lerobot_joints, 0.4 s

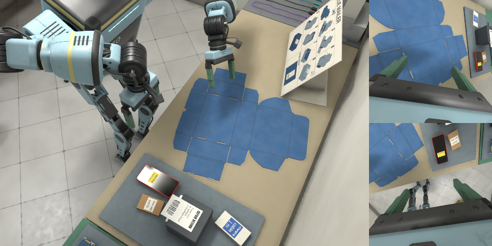R joints -6 141 38 103 132 -79 38, 454 -279 314, 0 0 -100, 0 -100 0, 110. L joints 106 42 -87 114 65 -59 67, 534 87 145, 46 -41 -79, -26 -91 32, 110. Torso joints 447. Base. Camera 865 -653 1072, -31 44 -84, 83 55 -2
{"right_j1.pos": -6.2, "right_j2.pos": 140.7, "right_j3.pos": 37.6, "right_j4.pos": 102.9, "right_j5.pos": 132.0, "right_j6.pos": -79.3, "right_j7.pos": 37.7, "right_grip.pos": 100, "left_j1.pos": 106.0, "left_j2.pos": 42.4, "left_j3.pos": -87.0, "left_j4.pos": 114.4, "left_j5.pos": 64.7, "left_j6.pos": -58.9, "left_j7.pos": 67.1, "left_grip.pos": 100, "t1.pos": 446.6, "forward.pos": 0.0, "left.pos": 0.0, "turn_left.pos": 0.0}

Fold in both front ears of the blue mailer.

{"right_j1.pos": -6.2, "right_j2.pos": 140.7, "right_j3.pos": 37.6, "right_j4.pos": 102.9, "right_j5.pos": 132.0, "right_j6.pos": -79.3, "right_j7.pos": 37.7, "right_grip.pos": 100, "left_j1.pos": 105.3, "left_j2.pos": 43.1, "left_j3.pos": -87.9, "left_j4.pos": 116.5, "left_j5.pos": 75.5, "left_j6.pos": -73.3, "left_j7.pos": 81.0, "left_grip.pos": 100, "t1.pos": 446.6, "forward.pos": -0.1, "left.pos": -0.2, "turn_left.pos": 0.0}
